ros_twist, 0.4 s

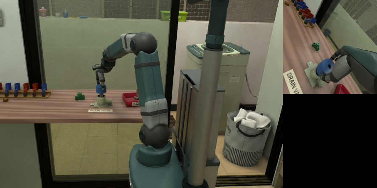R 286 -519 111, 0 0 -100, 37 -93 0, 33, tips 15 13 124, 15 79 125, 7 45 63. Base. Camera 218 878 622, -11 -92 -37, -99 10 4

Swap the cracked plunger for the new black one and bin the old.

twist: {linear: {x: 0.000, y: -0.001, z: -0.046}, angular: {x: 0.00, y: 0.00, z: 0.00}}
gripper: {position: 0.019}
thumb: {thumb_x: 0.000, thumb_y: 0.000, thumb_z: 0.000}
index: {index_x: 0.000, index_y: 0.000, index_z: 0.000}
middle: {middle_x: 0.000, middle_y: 0.000, middle_z: 0.000}
cmd_vel: {linear: {x: 0.000, y: 0.000}, angular: {z: 0.000}}
